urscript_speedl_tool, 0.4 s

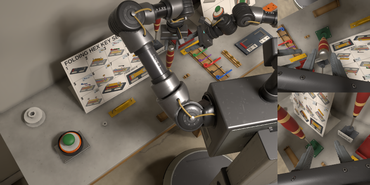R 240 1140 951, -75 66 0, -1 0 100, 55. L 150 1052 864, 0 100 0, -100 0 -2, 36. Camera 1359, 0 86 51, 100 0 0

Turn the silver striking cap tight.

speedl(in_tool([0.000, 0.000, 0.000, 0.00, 0.00, 0.00]), a=5) # right
rq_move(127) # right
speedl(in_tool([0.000, 0.000, 0.000, 0.00, 0.00, -0.01]), a=5) # left
rq_move(254) # left
